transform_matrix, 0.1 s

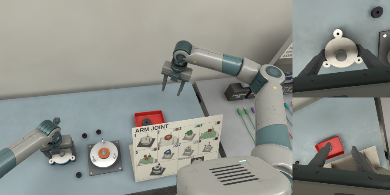R 646 -219 228, 0 0 -100, -59 -80 0, 68. L 537 353 12, 0 0 -100, -10 -100 0, 102. Base. Camera 59 170 1079, 54 -24 -80, -29 -95 9
right matrix: 0.804 -0.594 0.003 0.646 -0.594 -0.804 -0.001 -0.219 0.003 -0.001 -1.000 0.228; gripper: 0.068
left matrix: 0.995 -0.099 -0.001 0.537 -0.099 -0.995 -0.001 0.353 -0.001 0.001 -1.000 0.012; gripper: 0.102
base: 0.000 0.000 0.000

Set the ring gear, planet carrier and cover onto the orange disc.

right matrix: 0.804 -0.594 0.003 0.646 -0.594 -0.804 -0.001 -0.219 0.002 -0.001 -1.000 0.228
left matrix: 0.995 -0.099 -0.002 0.537 -0.099 -0.995 -0.002 0.354 -0.002 0.002 -1.000 0.013; gripper: 0.084
